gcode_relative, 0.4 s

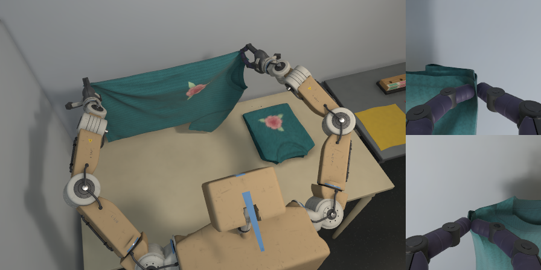R 707 -250 546, 92 29 -27, -28 0 -96, 0, tips 0 -10 144, 0 5 143. L 707 376 546, 96 9 -28, 28 0 96, 0, tips 0 10 144, 0 -6 142. Base. Camera -283 186 1409, 59 -15 -80, -28 -96 -3

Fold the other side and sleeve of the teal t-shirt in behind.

T1 G91 G1 X35.8 Y-0.7 Z-0.7 A-0.2 B-5.0 C-0.3 S0.0
T2 G91 G1 X35.4 Y1.8 Z-0.4 A0.0 B-4.9 C0.0 S0.0
